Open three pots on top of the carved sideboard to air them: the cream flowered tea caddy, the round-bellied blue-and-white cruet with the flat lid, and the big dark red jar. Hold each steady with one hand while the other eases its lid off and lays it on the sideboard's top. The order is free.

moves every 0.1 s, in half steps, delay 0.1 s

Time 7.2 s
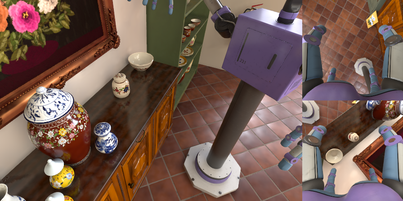C544 R502568495471591470406480528195t500390679i609500679m500609679r391500679 L611610300474590466404472499195t500610679i610500679m500390679r390500679

hold
Ri503500499r497500499
Ri513500494r487500494
Ri523500489r477500489
Ri530500482r470500482
Ri521500487r479500487
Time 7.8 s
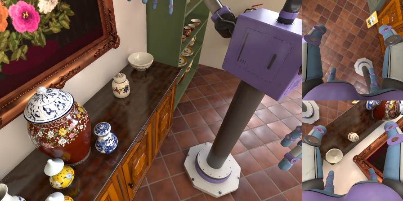C544 R502568495471591470406480528195t500390679i627500671m500609679r373500671 L611610300474590466404472499195t500610679i610500679m500390679r390500679

Ri514500489r486500489
hold
Ri503500497r497500497
Rt500501500m500499500 Lt500499500i499500500m500501500r501500500
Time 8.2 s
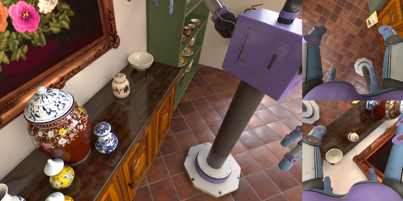C544 R502568495471591470406480528195t500390679i645500658m500609679r355500658 L611610300474590466404472499195t500610679i610500679m500390679r390500679

R495512492500500496500t500512500m500488500 L490504501504500504500t500488500i488500500m500512500r512500500
R490530483497502490500t500512500 L476508503511500511500i488500500m500512500r512500500
R482548468492502485500t500510499m500489499 L462512506520500516500t500495500i499500500m500501500r501500500
R481562454488500481500t500506500m500490500 L449516510524498521500t500494502i488500503m500512503r512500503
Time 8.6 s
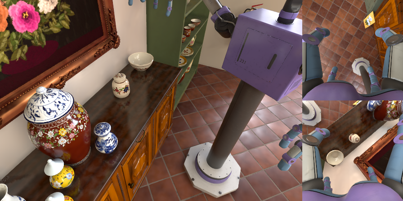C544 R501572493476592468405485529176t500402679i646500657m500598679r354500657 L608611300470591471405468497178t500599679i599500679m500401679r401500679

R479568438481500478500t500505500m500489500 L437516513531498529500t500501500i497500500m500503500r503500500
R479566422473502475500t500505500m500488500 L427518512536498534500t500500499i498500499m500502499r502500499
R482556407465502476500t500507500m500489500 L423516510540498538500t500499500i499500500m500501500r501500500
R482546405459500476500t500508500m500489500 L421512513541496540500t500483502i478500502m500522502r522500502
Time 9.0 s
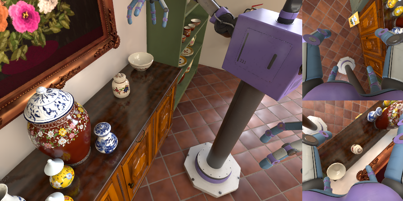C544 R497586478491589454405506530155t500409679i646500657m500584679r354500657 L594615303451587492414451486174t500598679i596500680m500404680r404500680

R484534405453502477500t500508500m500488500 L423508510541496542500t500499500i499500500m500501500r501500500
R485524403451504477500t500508500m500488500 L426508508541494544500i507500498m500493498r493500498
R486516405449504477500t500508500m500488500 L430504506543492544500t500508498
R486508409447506480500t500508500m500488500 L434502507543490544500
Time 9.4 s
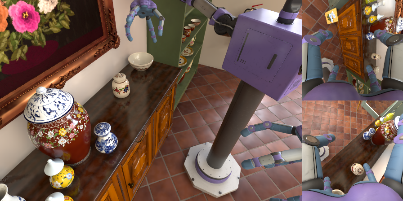C544 R494593457504570428409532525130t500420679i646500657m500570679r354500657 L577616306428568513432435465169t500595680i593500680m500407680r407500680

R485502415445508478500t500508500m500488500 L440500505541488544500
R485500421445510478500t500508500m500488500 L448500504541486542500
R484496429447512476500t500511500m500495500 L458502499543486540500
R483492437449514473500t500512500m500495500 L463502496542482538500
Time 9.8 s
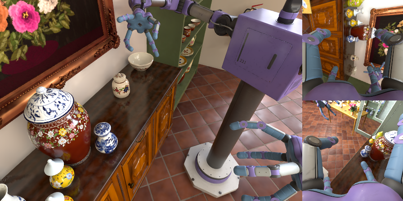C544 R492593439508537407417554514106t500431679i646500657m500556679r354500657 L565615307410538522457433439173t500596679i596500679m500404679r404500679

R482492446449516471500t500512500 L469502495542480534500
R481490452450518469500t500502499m500496499 L479502492542476532500
R476490460452520467500t500510497i496500504m500483495r504500504 L485504492542474532500
R472490469454522465500t500502500i500500501m500497500r500500501 L489506489543474527500
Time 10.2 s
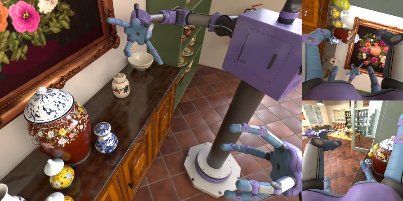C544 R488590428501501400433574500090t500442678i646500657m500551678r354500657 L559614306401509515483449416173t500596679i596500679m500404679r404500679

R475494477458522462500t500511498i496500503m500489497r504500503 L495504489545476527500
R476496483461524460500t500501501i501500499m500509502r499500499 L499504488545476525500
R474498487467524459500t500500501i504500497r496500497 L499506488545478525500
R475500493471522459500i503500497r497500497 L497506490543480523500
